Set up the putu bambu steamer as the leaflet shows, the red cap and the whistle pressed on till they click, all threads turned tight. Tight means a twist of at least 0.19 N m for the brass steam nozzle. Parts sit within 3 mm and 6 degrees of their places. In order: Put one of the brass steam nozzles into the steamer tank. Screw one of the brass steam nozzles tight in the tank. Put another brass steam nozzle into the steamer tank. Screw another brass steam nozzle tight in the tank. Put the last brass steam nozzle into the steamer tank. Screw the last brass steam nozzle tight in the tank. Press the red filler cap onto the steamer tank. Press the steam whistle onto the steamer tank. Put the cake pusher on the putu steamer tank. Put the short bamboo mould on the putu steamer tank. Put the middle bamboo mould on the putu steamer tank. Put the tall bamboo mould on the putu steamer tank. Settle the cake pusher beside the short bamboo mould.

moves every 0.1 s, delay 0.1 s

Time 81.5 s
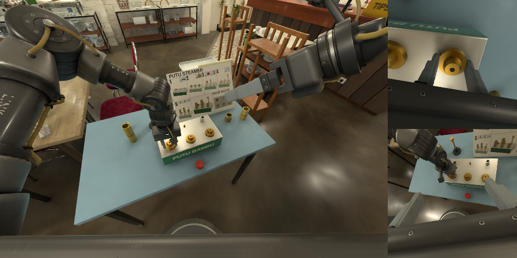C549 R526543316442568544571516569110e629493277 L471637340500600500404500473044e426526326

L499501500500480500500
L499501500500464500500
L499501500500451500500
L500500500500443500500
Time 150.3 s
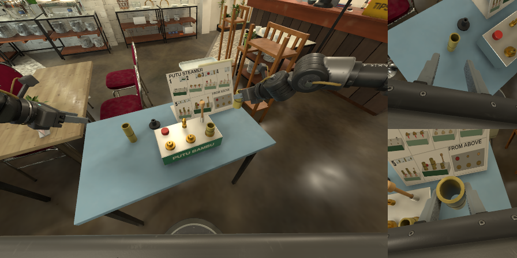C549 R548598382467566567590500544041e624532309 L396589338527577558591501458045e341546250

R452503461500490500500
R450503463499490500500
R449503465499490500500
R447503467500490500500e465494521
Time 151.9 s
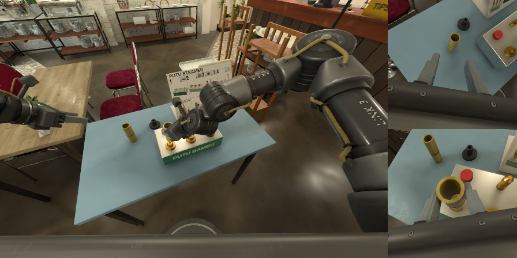C549 R470611342439566543558500582041e568537331 L396589338527577558591500458045e341546251

R499512498500497500500
hold
hold
hold
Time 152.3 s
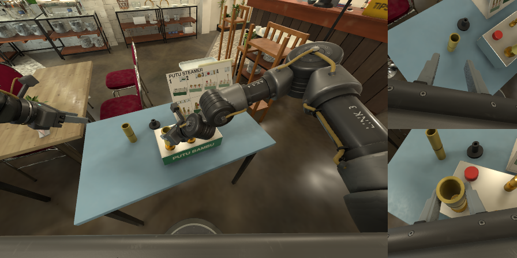C549 R469614341438566541555500583041e568540331 L396589338527577558591501458045e341546251

R500505501
R500510501
R500512500
R500511500
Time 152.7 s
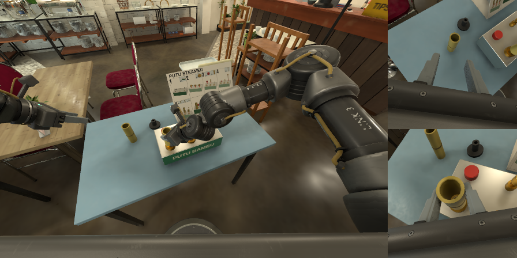C549 R469617341438566541555500583041e568543331 L396589338527577558591500458045e341546250

R501510500
R501510500
R500507500
hold
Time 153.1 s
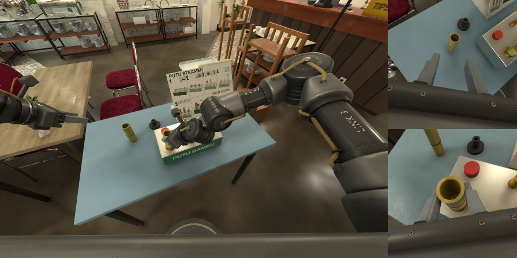C549 R469620342437566542555500583041e569547332 L396589338527577558591501458045e341546250

hold
R500501500500500500519 L500500500500500500519
hold
hold
hold
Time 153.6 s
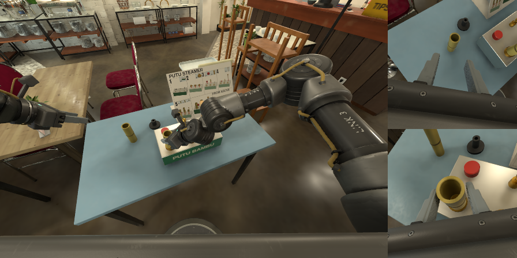C549 R469620342437566542555500583060e569547332 L396589338527577558591500458055e341546251

hold
hold
R501497500 L501501501500499500500
R502487500500501500500 L504508507501496500500
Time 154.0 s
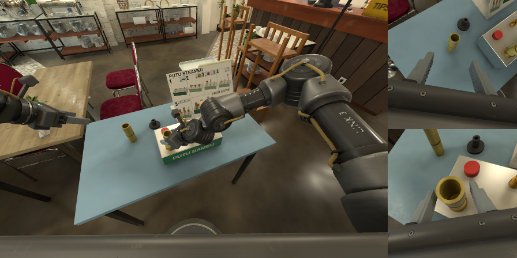C549 R469620342437566541555500583060e569547332 L396589339526577558591500458064e341546251

R504475501499502499500 L508516515502492500500
R514465504499505499500e505459495 L513526524502488500500
R527462507498507499500 L517533531502485499500e511499541
R543466510498508499500 L520538535503484499500
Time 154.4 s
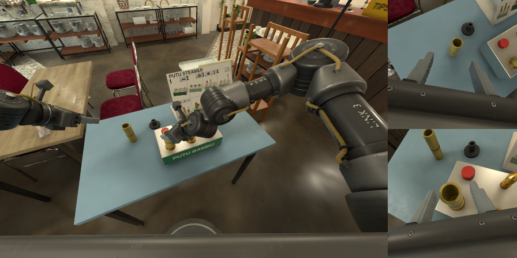C549 R475609343440567544560501580060e571534330 L400598347518575563596501471064e344547261

R553473513498507498500 L522539536503485500500
R559483514499506498500 L522540535503485500500
R560488514499506499500 L521540534503485500500
R560492513499507499500e556494481 L517538530503483499500
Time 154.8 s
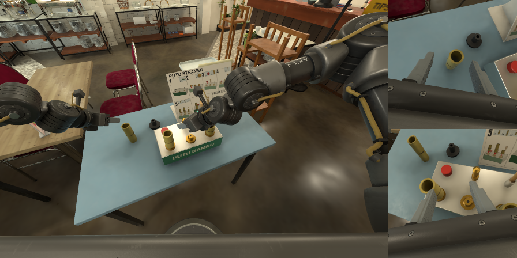C549 R496600348446569548567501574060e590527325 L408614361505573568600501491064e352550281

R560493512498507498500e554495478 L513533525503483499500
R561494509498507498500e553495474 L507526515503485499500
R562494507498507498500e552497471 L503519507503489500500
R561493504499507499500e551498467 L500510501
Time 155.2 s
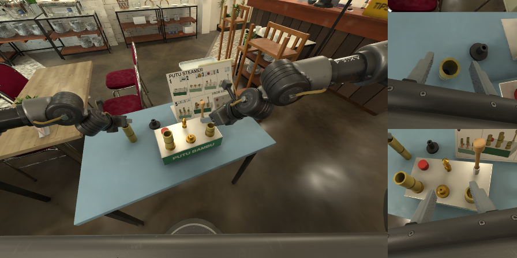C549 R519598352452571551573501568060e611525315 L411625367493571570599499511064e360556294

R562493502499507499500e550501464 L499504500
R561494499499507499500e548503461
R562494497498506498500 L500500500
R562494495498506498500
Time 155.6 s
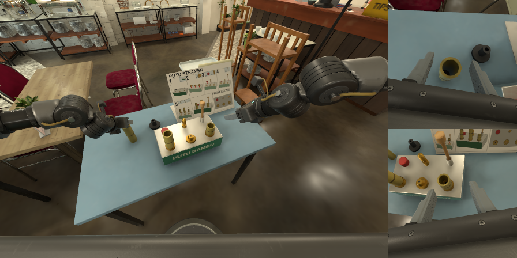C549 R543596352457573554579501561060e631526300 L411626368491570571599500512064e361557295

R562493494498506498500
R561494492499506499500
R560494491499506499500e535513448
R560494489499506499500e529513448
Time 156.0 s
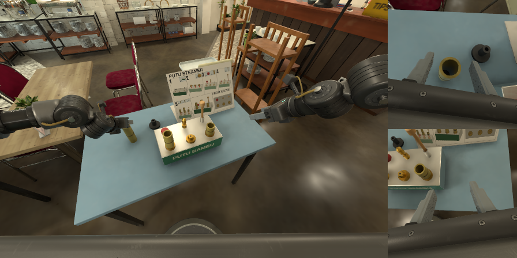C549 R567593349463574556584501555060e646531281 L411626368491570571599500512064e361557295

R561493488499506498500
R560494487498506498500
R558494487498506499500
R550495489499505499500
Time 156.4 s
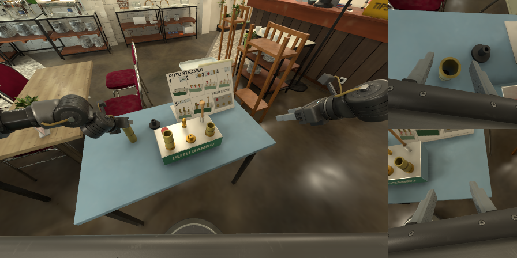C549 R591590344468576557588501548060e656539261 L411626368491570571599500512064e361557295

R539496491499504499500
R522497495
hold
R501500501
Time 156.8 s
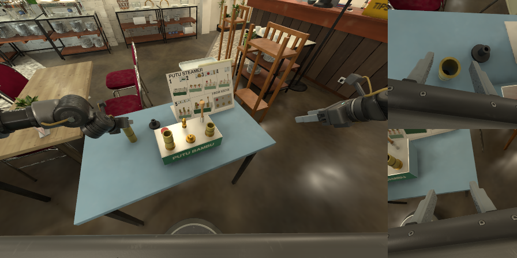C549 R601589342471576557589501545060e658543254 L411626368491570571599500512064e361557295

hold
hold
L500510500500500500495
L500520500
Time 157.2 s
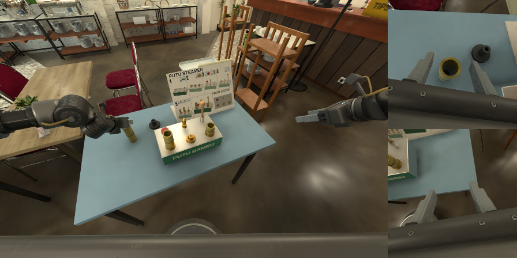C549 R601589342471577557589500545060e658543254 L411627368491570571599500512064e361557295

L499527499e501512499
R499500500 L500524500e502511499
L500515500500500500500
hold
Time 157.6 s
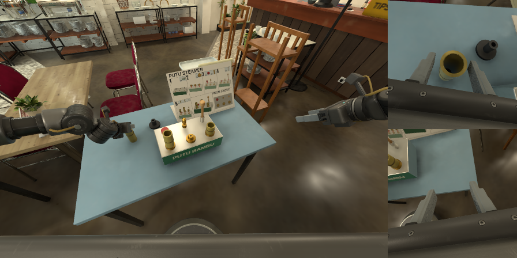C549 R601589342471577557589500545060e658543254 L411636368491571570599500513059e361562295

L500501499
hold
hold
hold
hold
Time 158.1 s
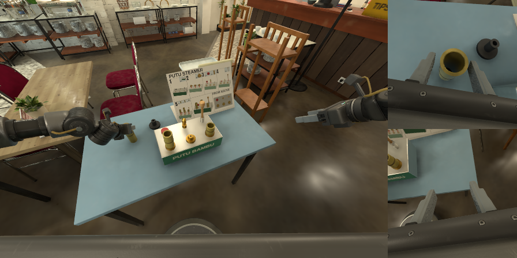C549 R601590342471577557589500545060e658543254 L411636368491570570599500512059e361562294

L500499500500500500460
L500499500500500500460
L500500500500500500460
L500500500500500500460
L500500500500500500490
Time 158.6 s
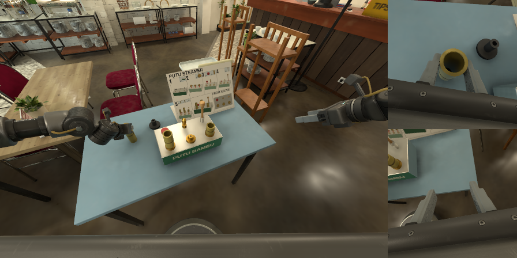C549 R601590342471577557589500545060e658543254 L411636368491570570599500513041e361562295

L500500500500500500490
L500494500500500500490
L501483500500501500500
L504468501500503500500
L509454502500506500500
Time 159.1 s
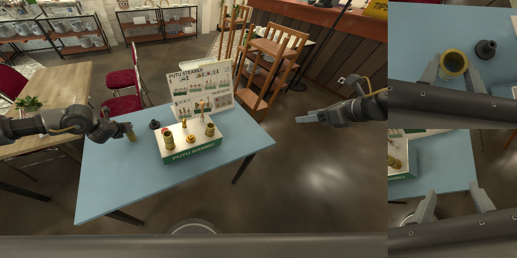C549 R601590342471577557589500545060e658543254 L412630368492570571599500511041e361559294

L519449503500508500500
L529450504500509500500
L540458506500510500500e519471523
L549467508499510501500
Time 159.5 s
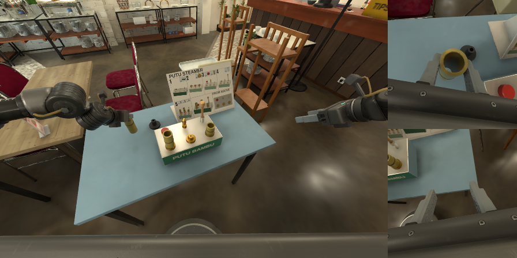C549 R601590342471577557589500545060e658543254 L422612369501570571600499499041e364548299

L555476509500509501500
L559482508500508500500
L559486504500508500500
L559487499500508500500e543484528
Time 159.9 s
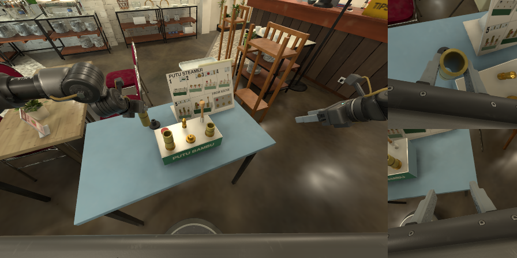C549 R601590342471577557589500545060e658543254 L444604372509571570599500488041e379542311

L559488493500509500500
L559487487500509500500
L557487482500508499500e545473517
L555487477500508499500e549465513
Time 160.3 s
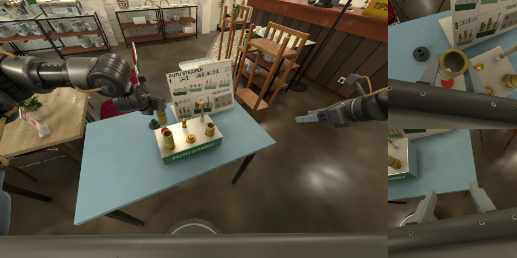C549 R601589342471577557589500545060e658543254 L467599368517570569597500476041e396534320

L553489474500508500500e553461509
L552491471500507500500e554467507
L549496472500507500500e551480507
L544505474499508500500
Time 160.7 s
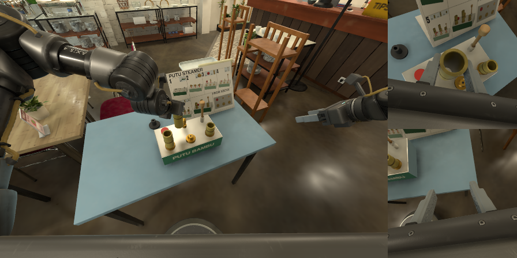C549 R601589342471576557589500545060e658543254 L487596358524570567594500467041e416522324

L532514481499508500500
L518521489500507500500
L507519495
L502511498
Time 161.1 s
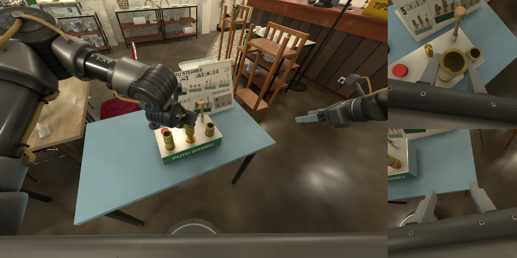C549 R601590342471577557589500545060e658543254 L496603352529571564591500459041e424527326

L500503500500501500500
L500500500
hold
hold
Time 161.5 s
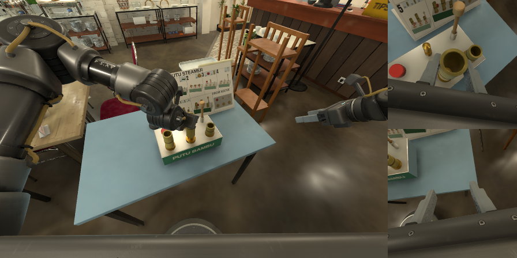C549 R601590342471576557589500545060e658543254 L496603352530571564591500458041e423528327

L499505500
L500510499
L500512499
L500512500
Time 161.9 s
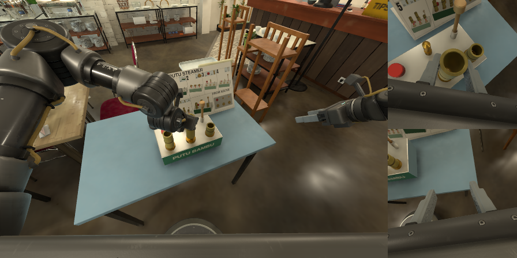C549 R601590342471577557589500545060e658543254 L496607352530571564591500458041e423531327

L500510500
L500510500
hold
L500502500
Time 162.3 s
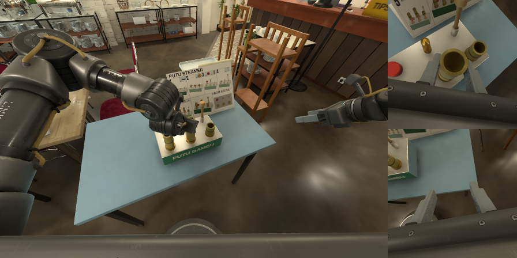C549 R601590342471577557589500545060e658543254 L496610352530571564591500458041e424534328

hold
hold
L499500499500500500519
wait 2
L500500500
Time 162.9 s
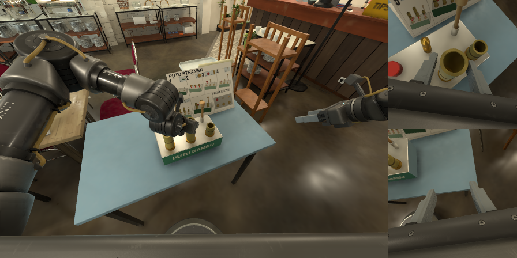C549 R601590342471577557589500545060e658543254 L496610352530571564591500458060e423534328

hold
hold
L499495500
L498485500
L492474500
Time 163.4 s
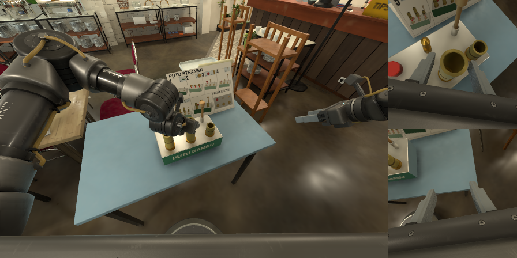C549 R601590342471577557589500545060e658543254 L496608352530571564591500458060e423532328

L481468500e477473490
L468466500e463472485
L459468500e452478482
L454472499e445483478
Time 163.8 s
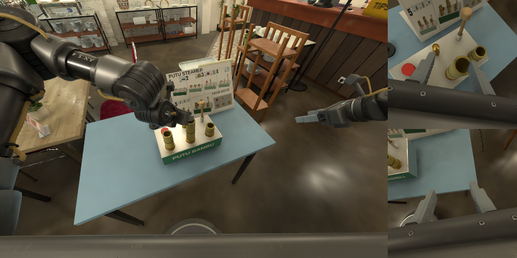C549 R601590342471577557589501545060e658543254 L485595352530571564591500458060e410522323

L452475499
L453477499
L455479500
L461483500
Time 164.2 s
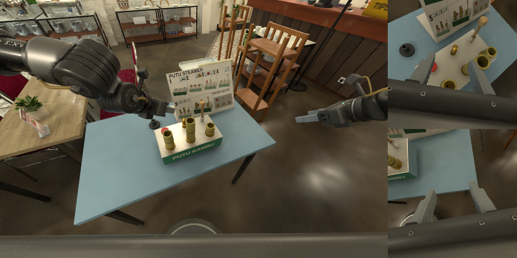C549 R601589342471576557589500545060e658543254 L465585352530571564591500458060e389520312

L469487500
L480492500
hold
hold
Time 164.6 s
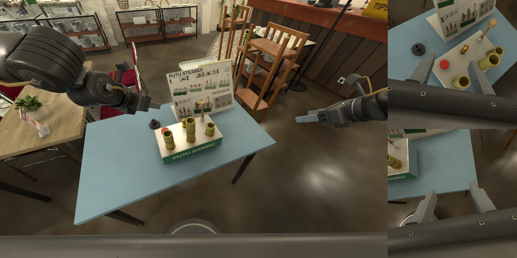C549 R601589342471577557589500545060e658543254 L459583352530571564591500458060e379520306

hold
L500499500
L501500501
L509503506
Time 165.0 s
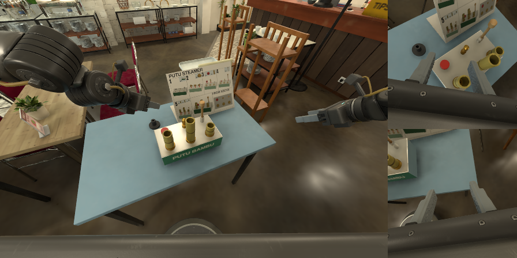C549 R601589342471577557589500545060e658543254 L459582352530571564591500458060e379520306

L520506512
L534510520
L543513525499500500500e543504528
L548515528e548506528
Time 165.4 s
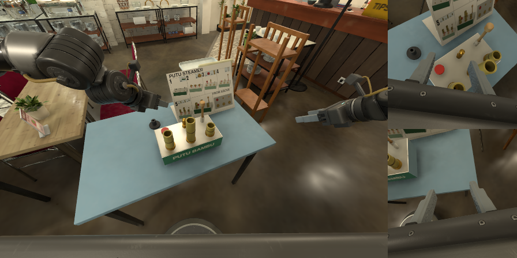C549 R601589342471577557589500545060e658543254 L470586359530571564591500458060e390522314

L549515529
L550515529500500500500
L549514530
L550515530
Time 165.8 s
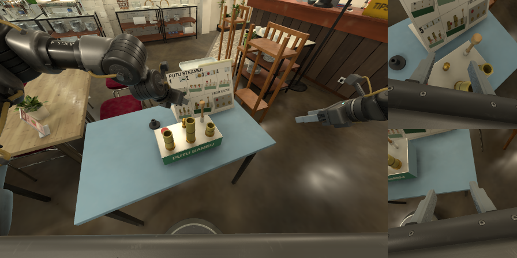C549 R601589342471577557589500545060e658543254 L489592370529572563591500458060e409526323

L549516529500500500500
L546517527
L541518524e544514508
L528520517500500500500
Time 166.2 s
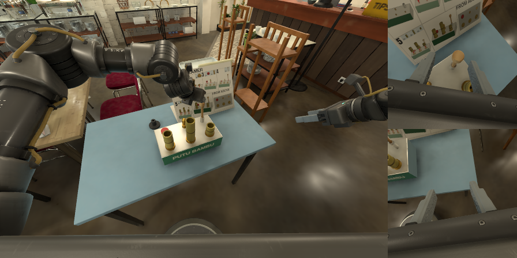C549 R601590342471577557589500545060e658543254 L507599381529572563591500458060e427533328

L516521510
L505522504
L501521501
L499514500
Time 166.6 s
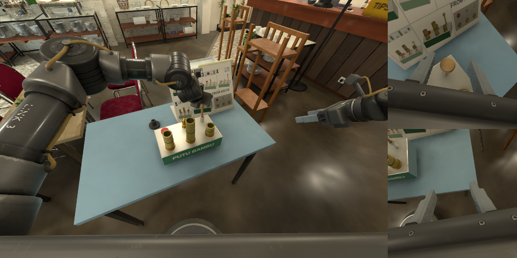C549 R601590342471577557589500545060e658543254 L511607384529573562591500458060e432539329

hold
hold
L500500499500501500467
hold
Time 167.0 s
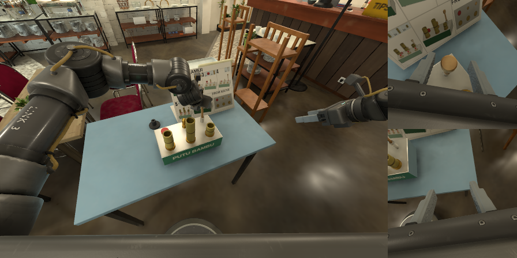C549 R601590342471576557589500545060e658543254 L511609384529572563591500458060e432540330

hold
hold
hold
hold
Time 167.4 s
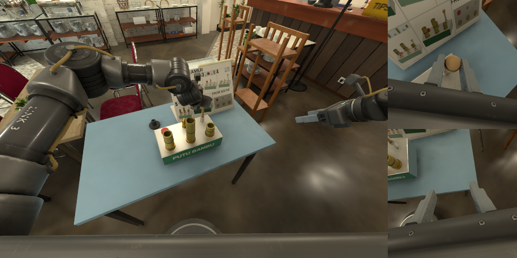C549 R601590342471577557589500545060e658543254 L511609384530572562590500457027e432540330

hold
hold
L500500500500500500531
hold
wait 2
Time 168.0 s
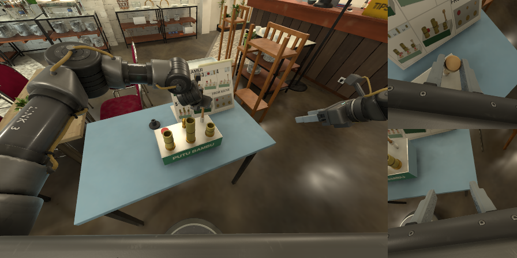C549 R601590342471577557589500545060e658543254 L511609384530572562590500457042e432540330

hold
hold
L499493500
L500482500
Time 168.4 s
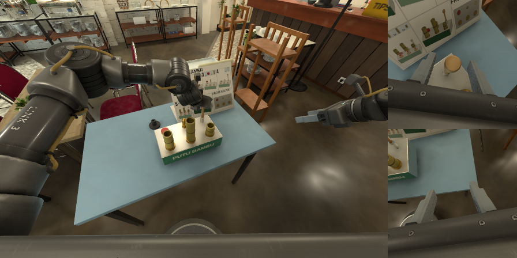C549 R601590342471577557589500545060e658543254 L511608383530572562590500457058e432539329

L497474498
L491474495
L479476489
L466478482
